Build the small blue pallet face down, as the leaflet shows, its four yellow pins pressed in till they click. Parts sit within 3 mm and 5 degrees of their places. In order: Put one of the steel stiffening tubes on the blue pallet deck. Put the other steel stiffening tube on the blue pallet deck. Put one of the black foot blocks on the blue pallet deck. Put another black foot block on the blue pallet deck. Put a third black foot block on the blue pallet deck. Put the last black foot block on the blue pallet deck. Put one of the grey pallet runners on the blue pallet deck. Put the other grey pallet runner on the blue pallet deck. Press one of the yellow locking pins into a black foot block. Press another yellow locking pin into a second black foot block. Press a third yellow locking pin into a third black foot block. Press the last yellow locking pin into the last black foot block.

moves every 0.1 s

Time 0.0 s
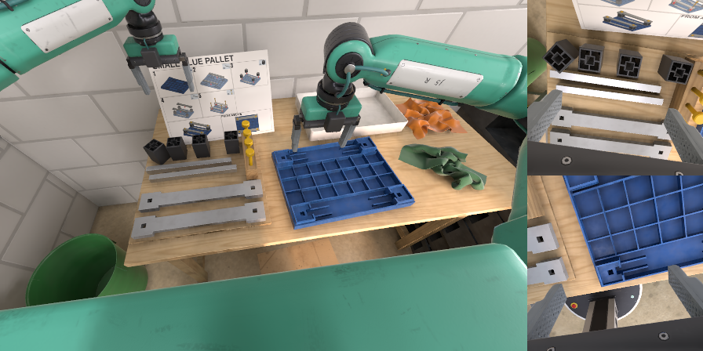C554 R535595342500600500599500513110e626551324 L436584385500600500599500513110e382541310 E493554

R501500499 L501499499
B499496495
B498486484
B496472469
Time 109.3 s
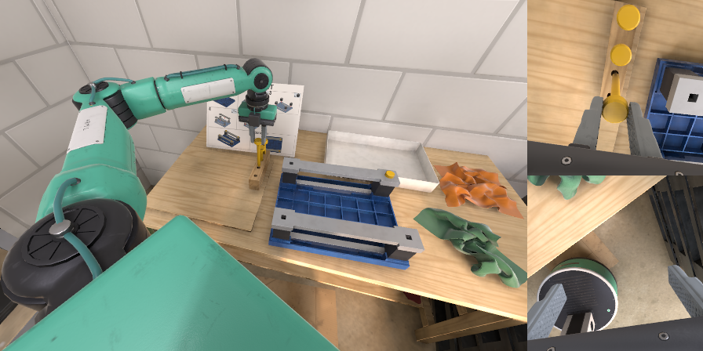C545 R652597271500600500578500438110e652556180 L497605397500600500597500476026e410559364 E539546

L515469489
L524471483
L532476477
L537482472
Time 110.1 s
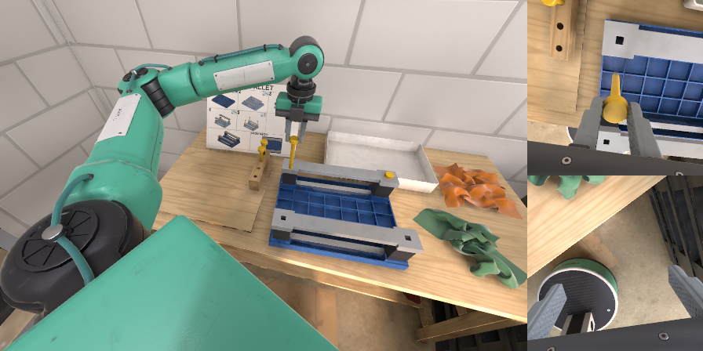C545 R652598271500600500578500438110e652556180 L525590374500600500597500476026e433555372 E539546

L541501468e539497507
L542500468e542499506
Re501498499 L542500468e544496503
L541502468
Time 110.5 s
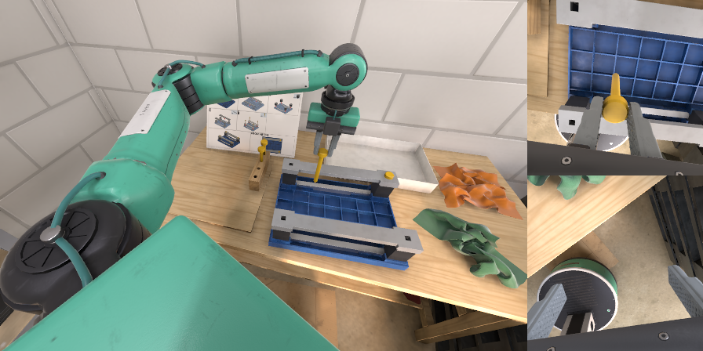C545 R652597271500600500578500438110e652555180 L543590360499600500597501476026e451552375 E539546

L541501468
L542500468
L541502468
L541501469e545496492
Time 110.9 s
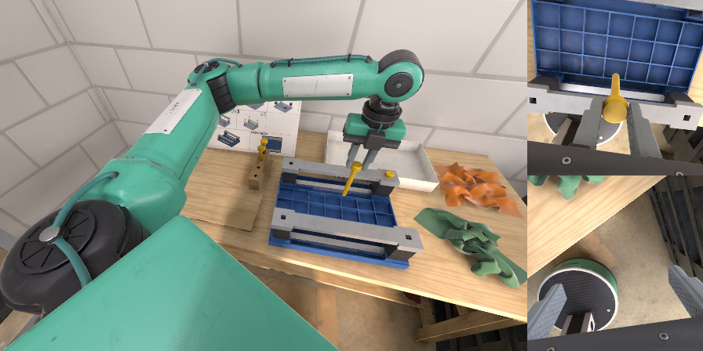C545 R652597271500600500578500438110e652555180 L561589345499600500597501476026e472552373 E539546

L541502469e546495489
L541502469e547495486
L541504469
L541505468
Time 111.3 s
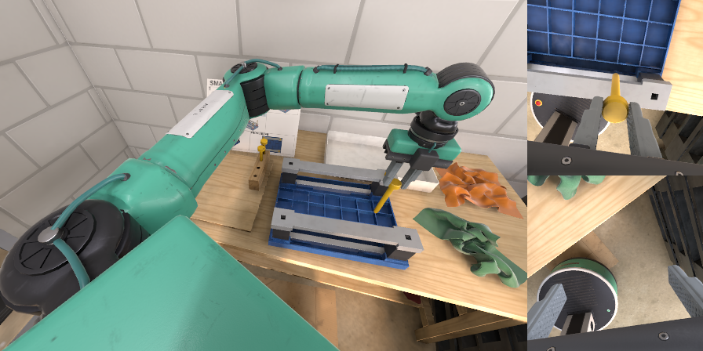C545 R652597271500600500578500438110e652555180 L579590331499600500597501476026e493550368 E539546

L540507468
L538508471
L530508478
L520507485e520499487
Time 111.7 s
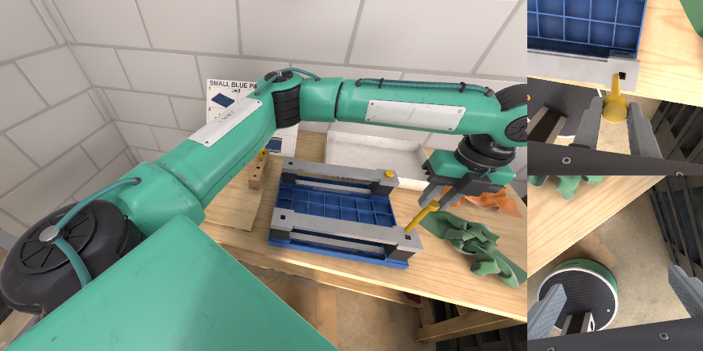C545 R652597271500600500578500438110e651555180 L594593319499600500597501476026e510551359 E539546

L510504493
hold
hold
hold
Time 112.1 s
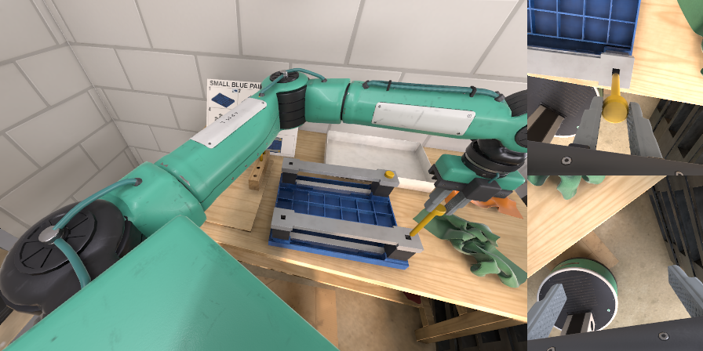C545 R652597271500600500578500438110e652555180 L596594318500600500597500476026e512551357 E539546

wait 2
L499501502
hold
L499501502
hold
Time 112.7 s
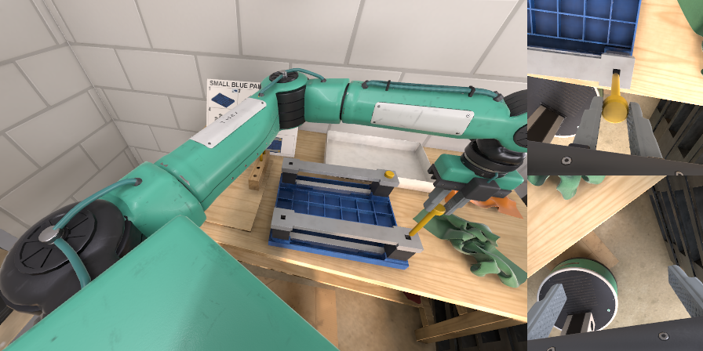C545 R652597271500600500578500438110e652555180 L595594318500600500597500476026e512551357 E539546

hold
L501507501
L502512501501500501500
L501514502
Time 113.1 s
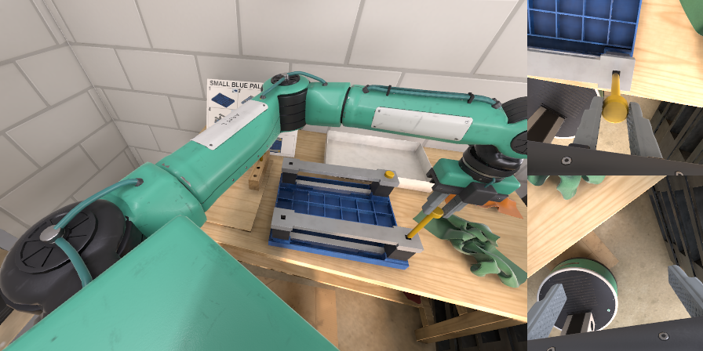C545 R652597271500600500578500438110e652555180 L596597318499600501597501476026e513552357 E539546

L500514502
L499520502
L499527501
L500533501
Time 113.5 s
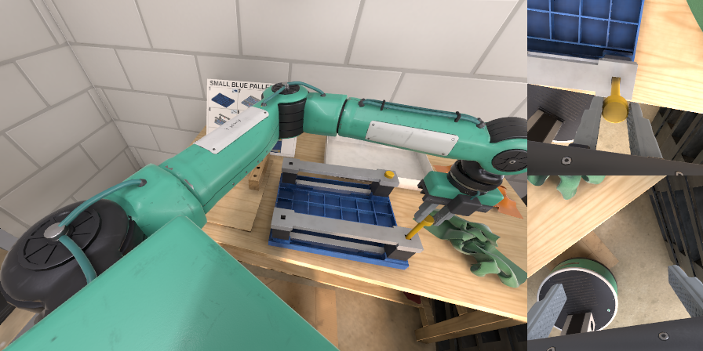C545 R652597271500600500578500438110e652555180 L596606318499600501597501476026e512557357 E539546

L500534501
L500531501e499514500
L499528501e499512500
L499524501e499510500
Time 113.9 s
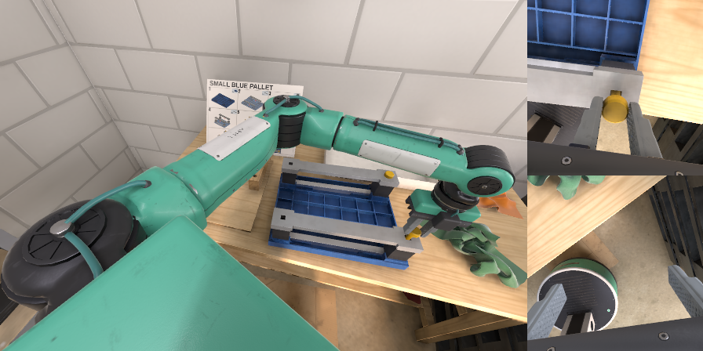C545 R652597271500600500578500438110e652555180 L596620318499600501597501476026e512563357 E539546

L500520501
L500515501
L500514501
L499512501
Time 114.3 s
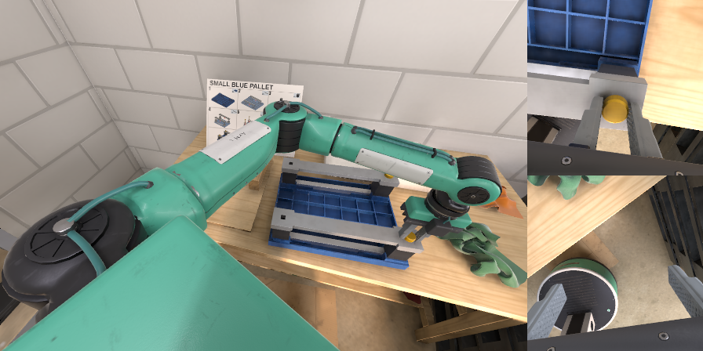C545 R652597271500600500578500438110e652555180 L596625318499600501597501476026e512567357 E539546

L499513501
hold
L499513501
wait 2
L499509501
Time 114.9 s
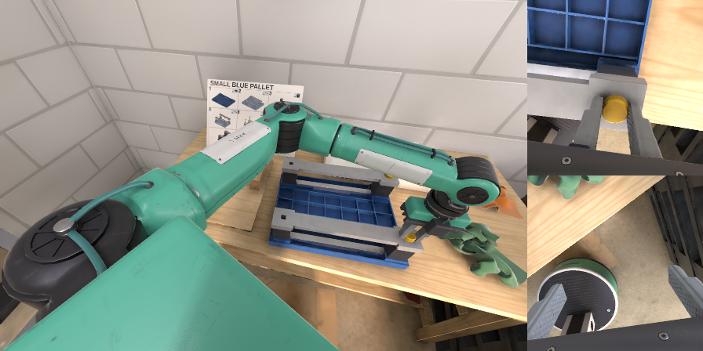C545 R652597271500600500578500438110e652555181 L596625318500600501597501476026e513567357 E539546

L499505501
L499502501
L499499501
hold
hold
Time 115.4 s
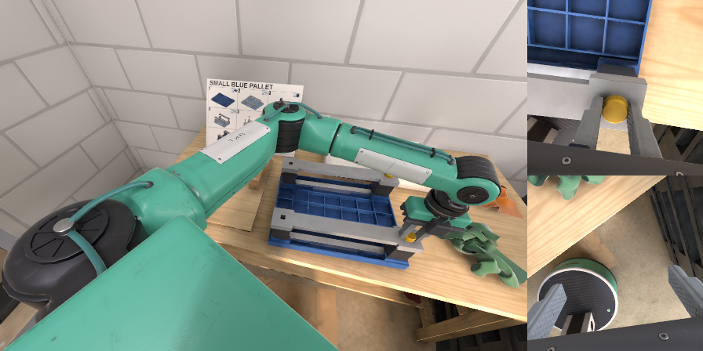C545 R652597271500600500578500438110e652555180 L596624318500600501597501476026e512567357 E539546

L499498500500500501514
hold
hold
L500501501
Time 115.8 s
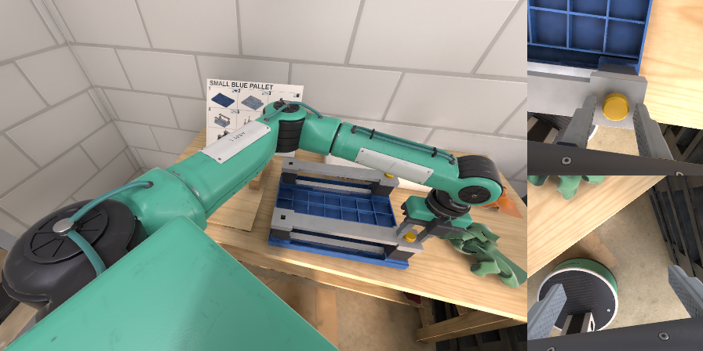C545 R652597271500600500578500438110e652555180 L596624317499600501597501476040e512567357 E539546

L499495503
L497481505
L489474512499500500506
L476479523e474487517
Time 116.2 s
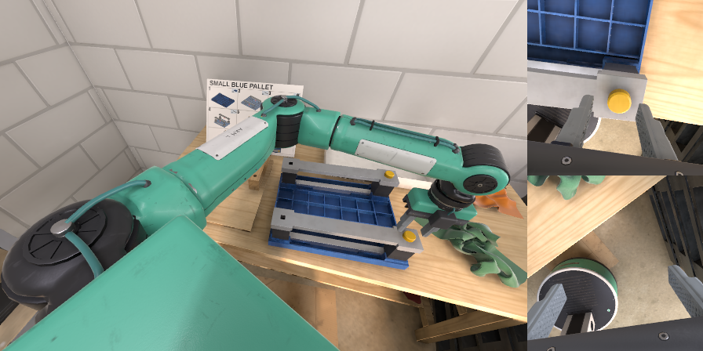C545 R652597271500600500578500438110e652555180 L594617320499600501597501476046e510564359 E539546

Re500501500 L466487533e461490523
L462496537e458496522
L461502538500500500500e456499520
L462502538
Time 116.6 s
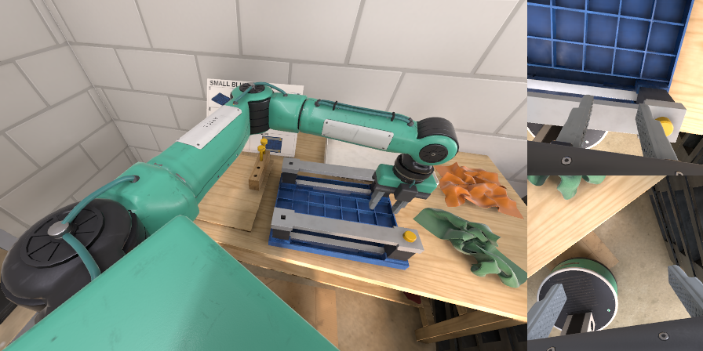C545 R652597271500600500578500438110e652555180 L578613334500600501597501476046e492561368 E539546

L462503537
L461503537
L461503537
L462502537e456498507
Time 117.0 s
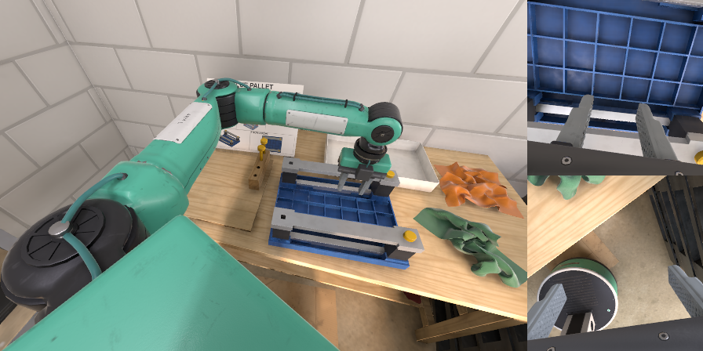C545 R652596271500600500578500438110e652555180 L561614350500600501597500476046e471562374 E539546

L462502537e455496505
L461502538
L461503537
L462502537
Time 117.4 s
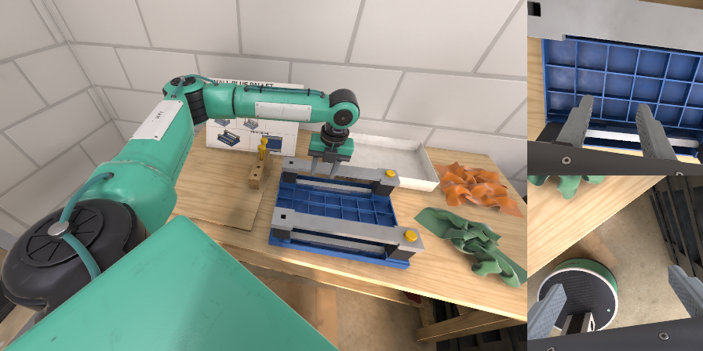C545 R652596271500600500578500438110e652555180 L544614366500600501597500476046e452561375 E539546

L462503537
L462503538e461498495
L462503537499500500500e465495494
L462502537
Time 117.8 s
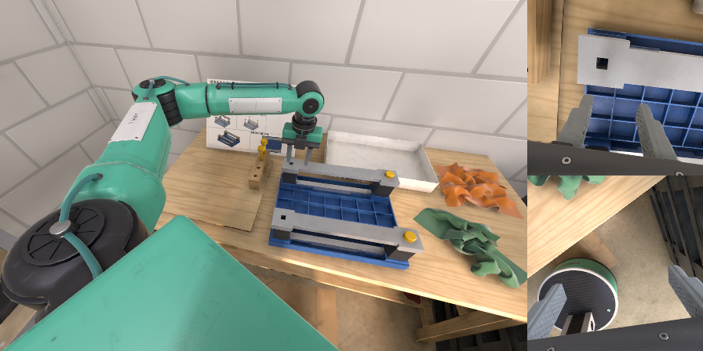C545 R652597271500600500578500438110e652556180 L527615382500600500597500476046e435561373 E539546

L463503537
L463503537
L462503537
L462503537
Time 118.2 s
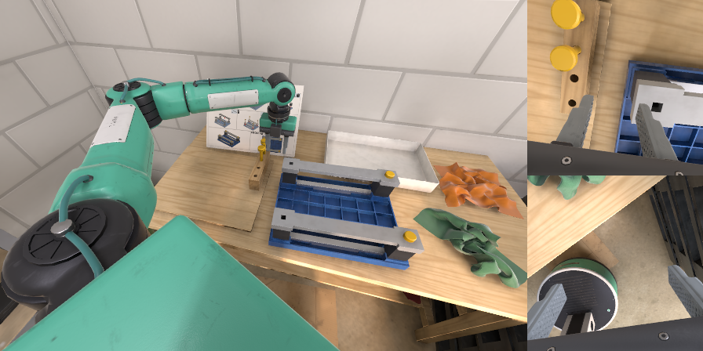C545 R652597271500600500578500438110e652556180 L510616398500600499597500476046e422561369 E539546

L467504532
L476503524
L487502514
L495502507e497496499
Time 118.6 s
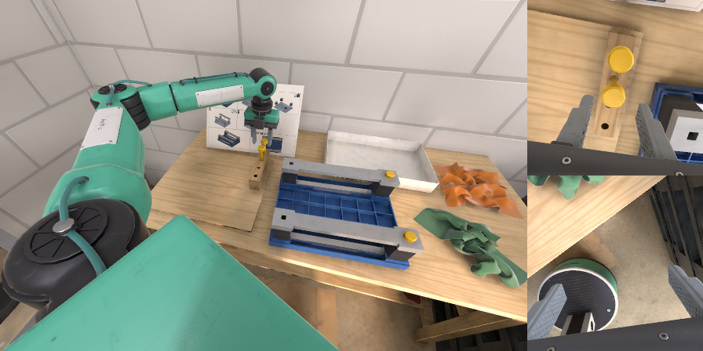C545 R652597271500600500578500438110e652556180 L499617408500600499597500476046e417562367 E539546

hold
L501500500
hold
hold
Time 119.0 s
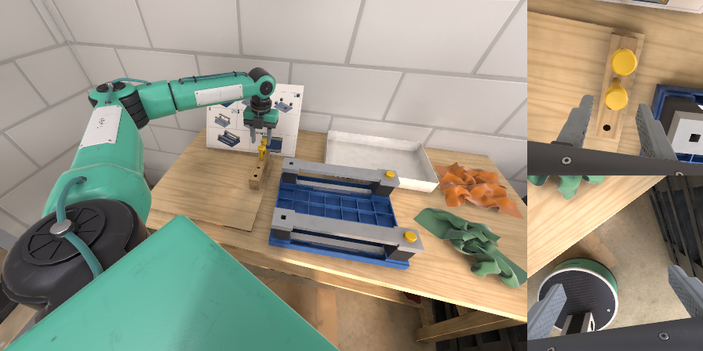C545 R652597271500600500578500438110e652556180 L499617408500600500597500476046e416560367 E539546

hold
L502502500
hold
hold
hold
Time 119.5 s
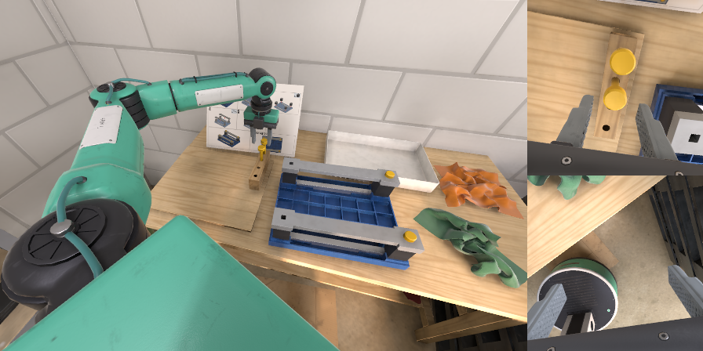C545 R652597271500600500578500438110e652556180 L499617408500600500597500476046e416561367 E539546

L500508501
L500516500
L500518500
L501514501
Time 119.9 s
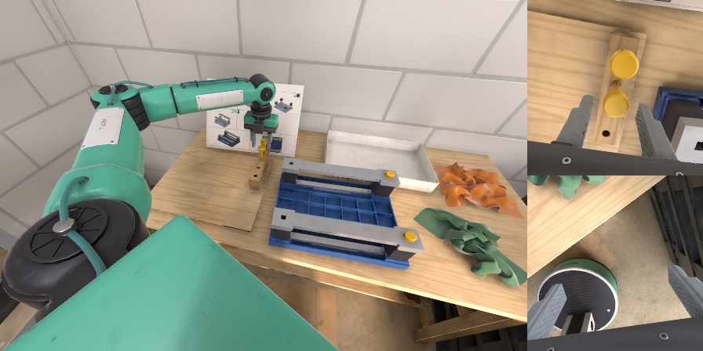C545 R652597271500600500578500438110e652556180 L499622408500600500597500476046e416562367 E539546

L501509501
hold
hold
L500500501500500499460
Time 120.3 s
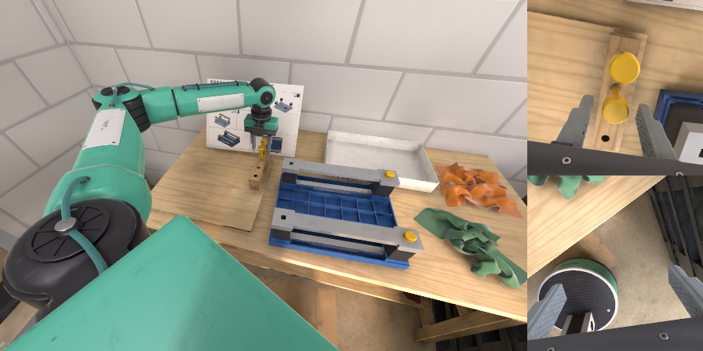C545 R652597271500600500578500438110e652556180 L499624408500600500597500476046e417563367 E539546

L500500501500500499460
L501501500500500500466
hold
hold
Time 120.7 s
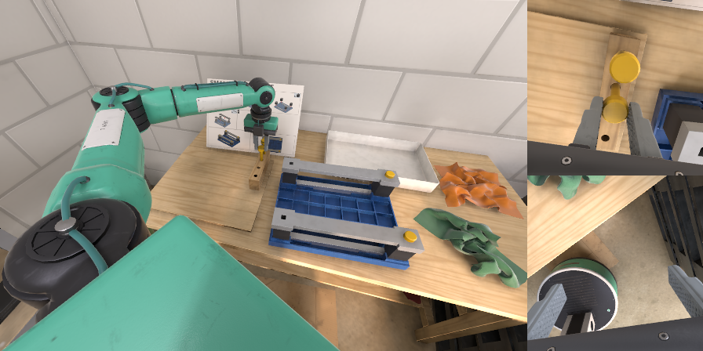C545 R652597271500600500578500438110e652556180 L499624408500600500597500476026e416563367 E539546

hold
L501489501
L501477501
L500469501
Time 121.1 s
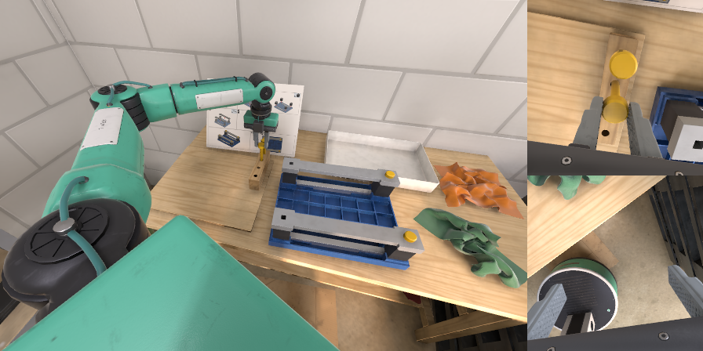C545 R652597271500600500578500438110e652556180 L499619408500600500597500476026e416562366 E539546

L501468500
L503467500
Re500501500 L506468498e504488502
L513468492e508487503
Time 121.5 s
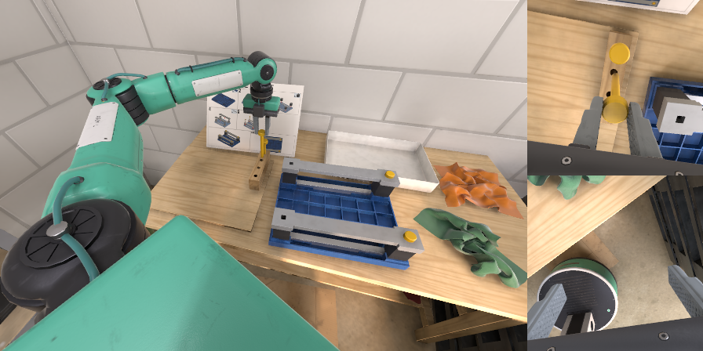C545 R652597271500600500578500438110e652556180 L500604408501600500597499476026e417558367 E539546

L522470486
L531473481
L537478477
L540490474
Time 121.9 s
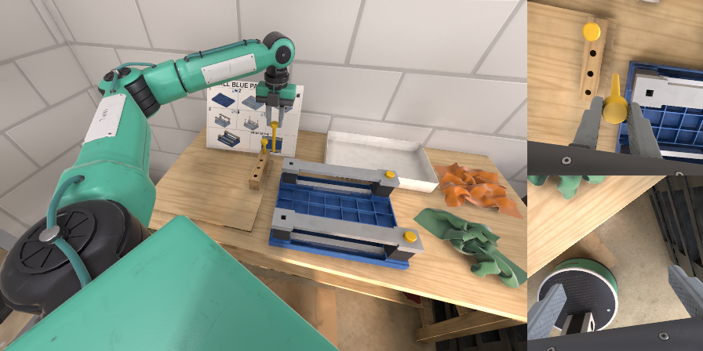C545 R652597271500600500578500438110e652556180 L512592399500600500597500476026e426554370 E539546

L539501474e527495507
L531507480e522497505
Re500498500 L522508487
L511506494e508502502
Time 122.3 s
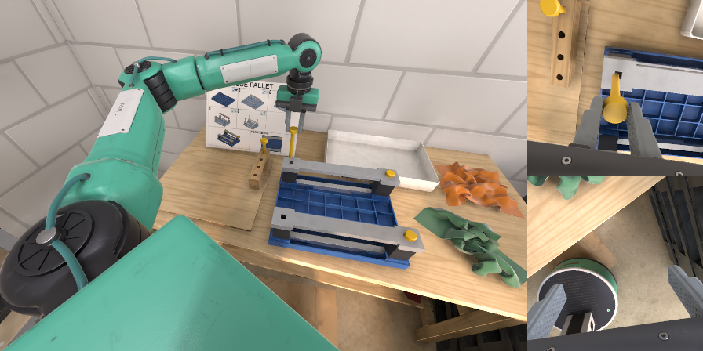C545 R652596271500600500578500438110e652556180 L525593390500600500597500476026e435552373 E539546

L503503498
hold
hold
hold
hold
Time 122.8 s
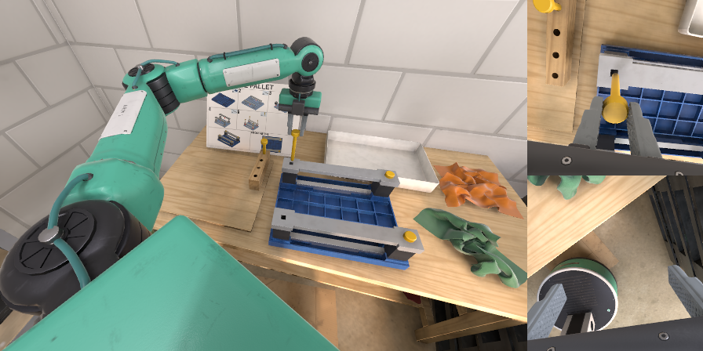C545 R652597271500600500578500438110e652556180 L526594390500600500597500476026e436553373 E539546

L500507501
L499513501
L499515501
L500514502
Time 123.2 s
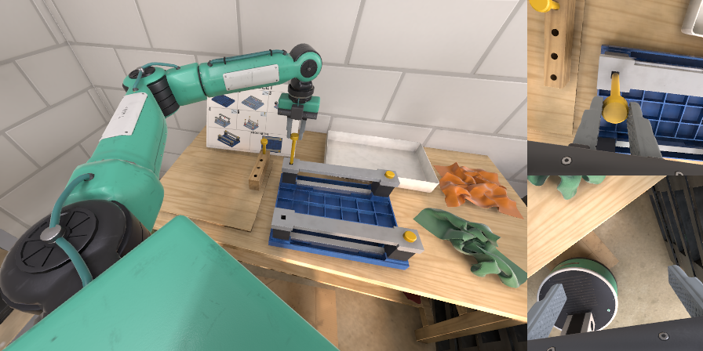C545 R652597271500600500578500438110e652556180 L526598390500600500597500476026e435555373 E539546

L501520501
L500527501
L500531501
L500533501
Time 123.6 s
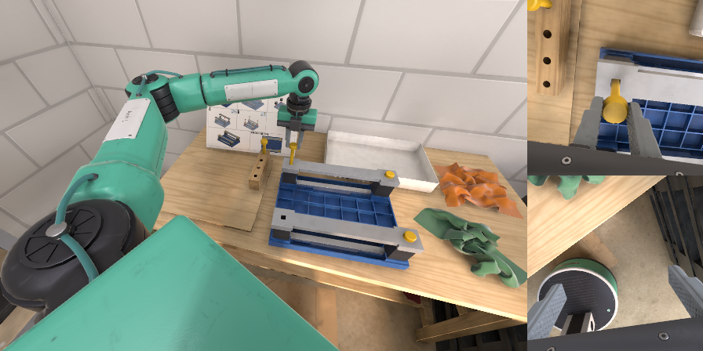C545 R652597271500600500578500438110e652556180 L526608390500600500597500476026e435559373 E539546

L501532500
L501530500e501506500
L501525500e501505500
L501519501
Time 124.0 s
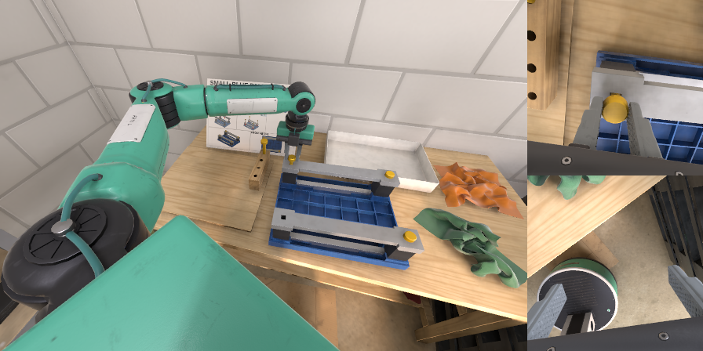C545 R652597271500600500578500438110e652556180 L526621390500600500597500476026e435563373 E539546

L500516501
L500514501
L500512501
L500515501500500501500
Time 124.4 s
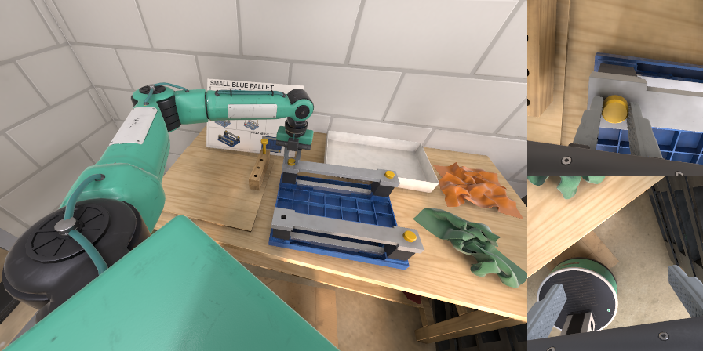C545 R652597271500600500578500438110e652556181 L526625390501600500597499476027e435565373 E539546

L500515501
hold
hold
L500510501
L500506501
